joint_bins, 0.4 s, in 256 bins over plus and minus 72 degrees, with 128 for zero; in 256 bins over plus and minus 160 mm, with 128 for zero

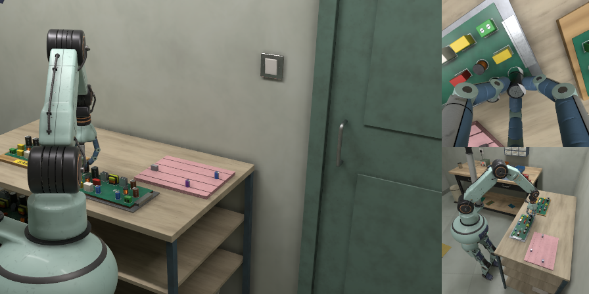R joints -35 40 92 -3 44 6, 436 321 68, -2 1 -100, 85 52 -1, 17, tips 0 -16 146, 15 9 146, -14 8 145. Torso joints 307. Base. Camera -924 -955 918, 81 43 -40, 47 -88 1

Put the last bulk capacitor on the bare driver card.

128 129 128 128 127 128 5 128 128 128 128 128 128 128 128 128 128 128 128 128
